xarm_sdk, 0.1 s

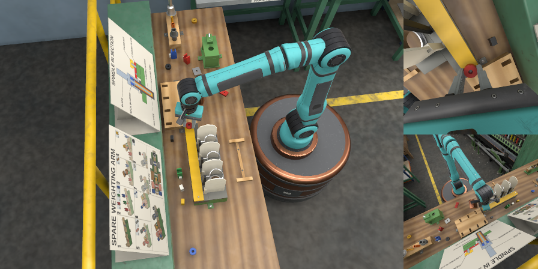R 638 -176 905, 8 7 -99, 74 -68 1, 28. Camera 975 458 2227, -24 -38 -89, -85 53 0
arm.set_servo_cartesian([637.7, -176.5, 904.9, 179.6, -6.0, 47.6])
arm.set_gripper_position(215)

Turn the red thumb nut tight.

arm.set_servo_cartesian([638.3, -175.0, 905.6, 179.6, -6.0, 18.6])
arm.set_gripper_position(181)
